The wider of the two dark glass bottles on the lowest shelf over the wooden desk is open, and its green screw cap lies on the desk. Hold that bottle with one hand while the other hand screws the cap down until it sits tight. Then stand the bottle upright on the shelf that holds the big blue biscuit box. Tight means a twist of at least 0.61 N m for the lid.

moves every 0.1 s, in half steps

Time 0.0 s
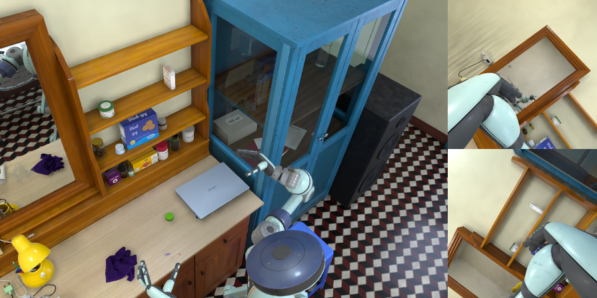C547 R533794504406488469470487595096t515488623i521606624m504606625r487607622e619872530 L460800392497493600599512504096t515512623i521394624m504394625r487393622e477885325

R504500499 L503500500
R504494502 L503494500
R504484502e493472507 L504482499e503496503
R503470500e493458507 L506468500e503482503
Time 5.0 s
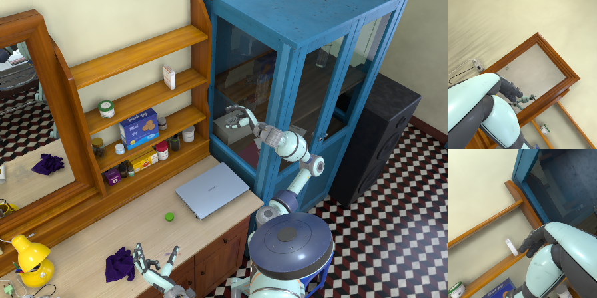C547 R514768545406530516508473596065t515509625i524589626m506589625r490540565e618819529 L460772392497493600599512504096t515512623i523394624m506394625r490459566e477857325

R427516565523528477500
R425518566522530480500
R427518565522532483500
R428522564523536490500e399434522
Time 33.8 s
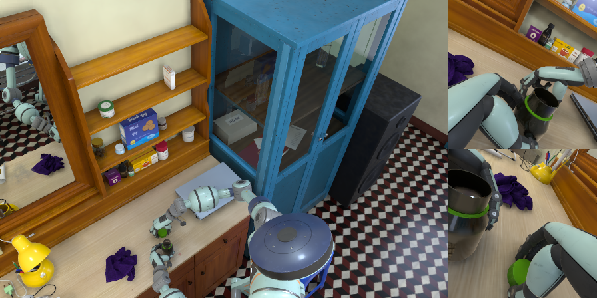C547 R441933500500600500404500473043t515515625i524570625m506575625r490540561e544879534 L449925475543547577587500451050t515488625i523424626m507424625r489457555e499899359

Ri499514499m500503500r500500504
Rt500500499i499512499m500501500 Li498524494
R501502501t501502500i500508500r500500502
R501498504t501504500i500500501
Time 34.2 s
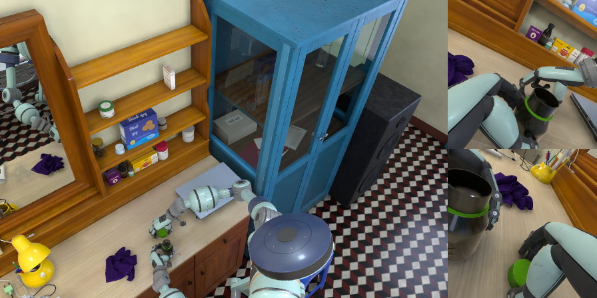C547 R441933500500600500404500473054t515512624i523585625m506578625r490540565e544879534 L449925475543547577587500451050t515488625i524424626m507423625r489457555e499899359

R502496506t501509500i500495501m500498500
R502494509t501516498i500489500m500493499r500500498
Rt501523495i500486498m500489497r500500497
Rt499494501i501499500m500503501r500500501
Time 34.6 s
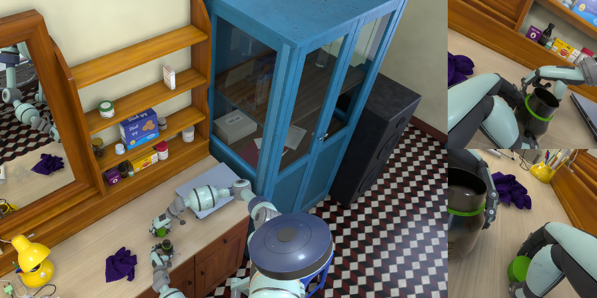C547 R441933502500600500404500473039t516522624i523575625m506576625r490540564e544878534 L449925475543547577587500451050t515488625i524424626m507423625r489457555e499899359

Rt499491501
Rt499490501i500505501m500504501
Rt499499500i499500500m500501500
Rt500506500i500495500m500495500
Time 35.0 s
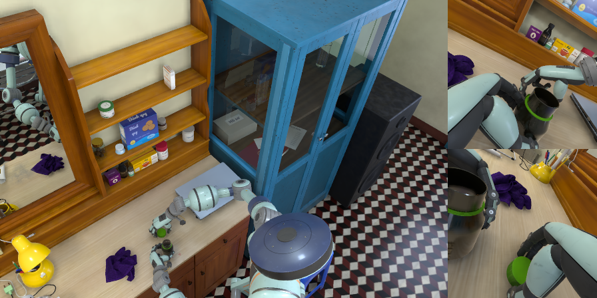C547 R441933502500600500404500473051t515514625i524579626m506580626r490540566e544878535 L449925475543547577587500451050t515488625i524424626m507423625r489457555e499899359

R503498500
Rt500506500i500495500m500494500
Rt500500499i500494500m500499500
Ri500494500
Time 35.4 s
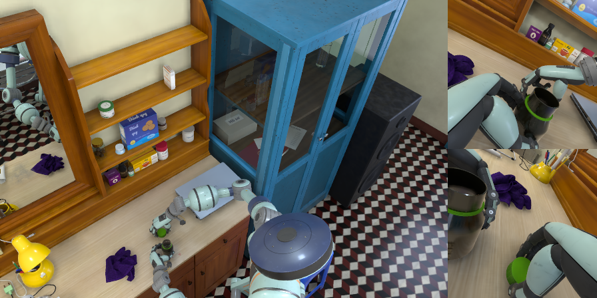C547 R440933502500600500404500473041t515518625i524573626m506575626r490540566e544878534 L449925475543547577587500451050t515488625i524424626m507423625r489457555e499899359

Rt500507499i500498500m500496499
Rt501518497i499495498m500492497r500500497
Rt502521496i499494498m500491497
Rt502518496i499493498r500500497
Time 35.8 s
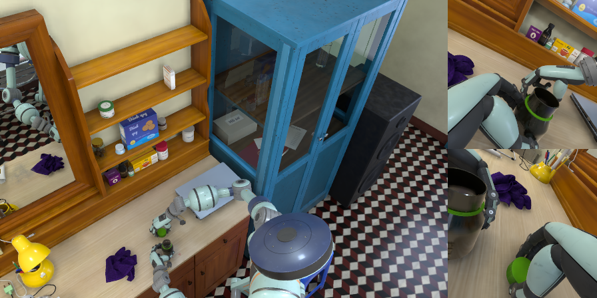C547 R440933502500600500404500473038t515520624i524572625m506574625r490540564e544878534 L449925475543547577587500451050t515488625i524424626m507423625r489457555e499899359

Rt502519496i499492498m500490497r500500497
Ri499491498
Rr500500497
Rt501520495r500501497
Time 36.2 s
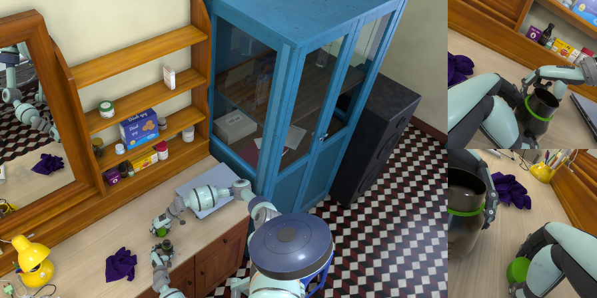C547 R440933502500600500404500473038t515520624i524572625m507574625r490540561e544878534 L449925475543547577587500451050t515488625i524424626m507423625r489457555e499899359

R503490500m499489497
R503476500t502521495i498490498r500501497
R504452499500492500500
R504428496500482500500t502522495r500501498
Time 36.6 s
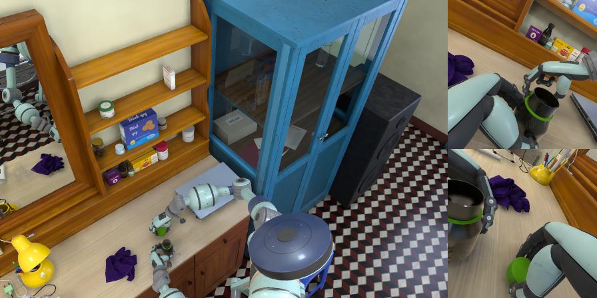C547 R441928501500600500404500471037t515520624i523572625m506574625r490542557e544876536 L449925475543547577587500451050t515488625i524424626m507423625r489457555e499899359

R506412492500468500500m500488497
R508402485500452500500i499489498r500501499
R510404481499436501500t502524494i499488497
R511416477497422500500t502525494m500487496
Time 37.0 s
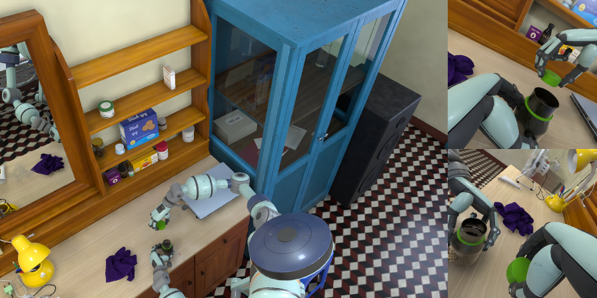C547 R442908499500600501420500440037t515520624i524572625m506574625r490543556e540869538 L449925475543547577587500451050t515488625i524424626m507423625r489457555e499899359

R511442477499416499500
R510472475500414500500
R512490474499412501500
R512498474499414499500
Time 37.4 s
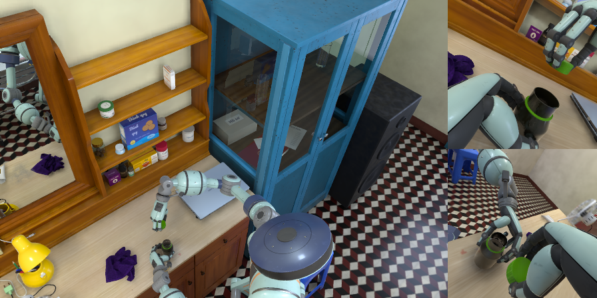C547 R443901494500600500472500404037t515520624i524571625m506574625r490543556e527868533 L449925475543547577587500452050t515488625i524424626m507423625r489457555e499899359

R513500475500414500500
R513500475500414500500
R512500474500414500500e417472445
R512498474500416500500e423450456
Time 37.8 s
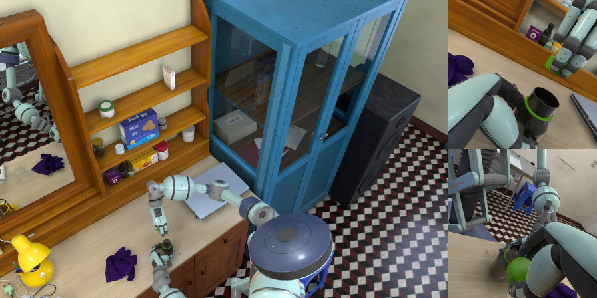C547 R445901488500600500535500406037t515520624i524571625m506574625r490543556e513866524 L449925475543547577587500451050t515488625i524424626m507423625r489457555e499899359

R511498477500416500500e426440456
R511498477500416500500e433442452
R511498477499416501500e438440451
R513498475499416501500e445446450 Lm498521493
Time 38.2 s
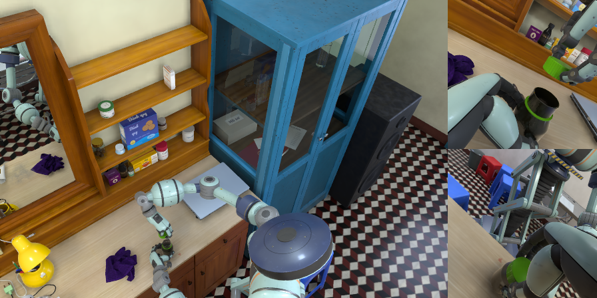C547 R447901483500600500585500447037t515520624i524571625m506574625r490543556e502853518 L449925475543547577587500451050t515488625i524424626m507423625r489457555e499899359

R513498475501414501500e448446447
R512500474501414501500e448442444
R512500474500414500500e454438445
R513500475500418500500e462438448 Le495494512
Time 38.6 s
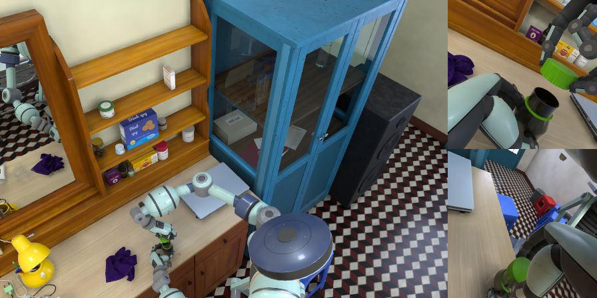C547 R449901478500600500600500509037t515520624i524571625m506574625r490543556e495839512 L449925475543547577587500451049t515488625i523424626m506424625r489457555e499900359

R511500479500432500500e472444453
R509500486500450500500e475472460
R507500493500472500500e483494472
R506500498500490500500e486506478
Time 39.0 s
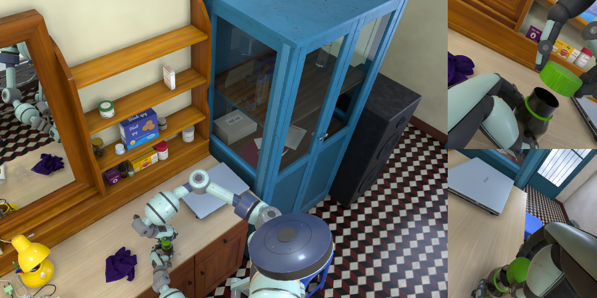C547 R450902475500600500589500546037t515520624i524571625m506574625r490543556e493830507 L449925475543547577587500451049t515488625i523424626m506424625r489457555e499899359

Re488510481
hold
hold
R503498500
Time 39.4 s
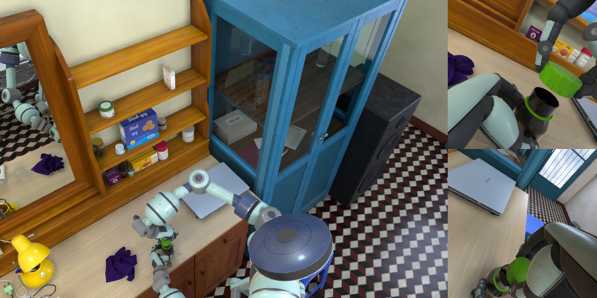C547 R450902475500600500588500547037t515520624i524571625m506574625r490543556e493830507 L449925475543547577587500451049t515488625i523424626m506424625r489457555e499900359

R503504503
R502510506
R502518509t501525494 Lt503456487
R502524511
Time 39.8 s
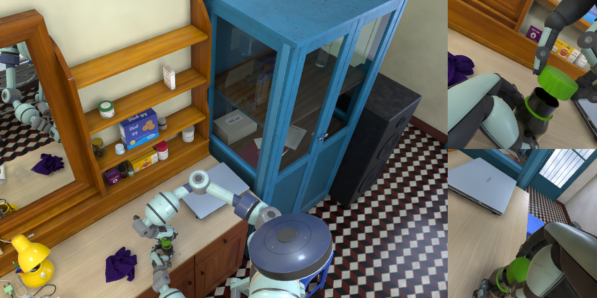C547 R450904476500600500588500547037t515520624i524571625m506574625r490543556e493831508 L449925475543547577587500451049t515488625i523424626m506424625r489457555e499900359

R502522509
R503516503
R504508499
R504504499
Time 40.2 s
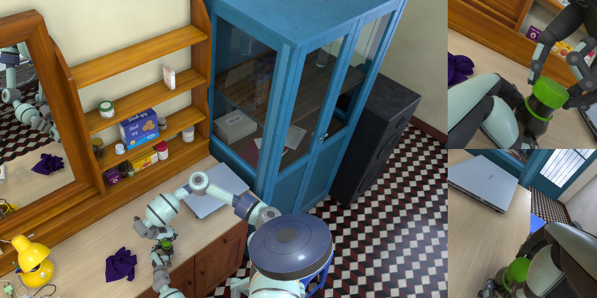C547 R450908477500600500588500547037t514520624i524571625m506573625r490543556e493833508 L449925475543547577587500451049t515488624i523424626m506424625r489457555e499900359

hold
hold
hold
R504496499
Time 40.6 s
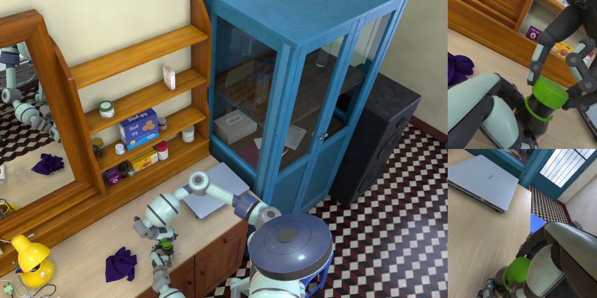C547 R450908477500600500588500547037t514520624i524571625m506573625r490543556e493834508 L449925475543547577587500451049t515488624i523424626m506424625r489457555e499900359

R504494496
hold
R503496497
R504498499
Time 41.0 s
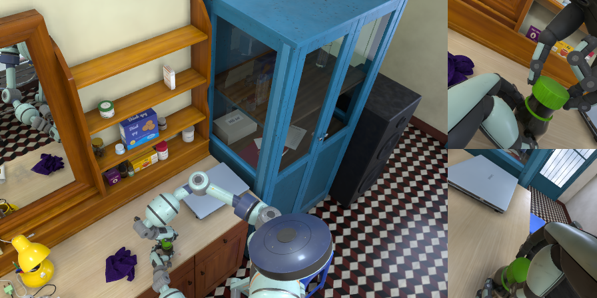C547 R450908476500600500588500547037t514520624i524571625m506573625r490543556e493833508 L449925475543547577587500451049t515488624i523424626m506424625r489457555e499900359

R504502499
R503506500 Lt502456487
R503504500
R504502499
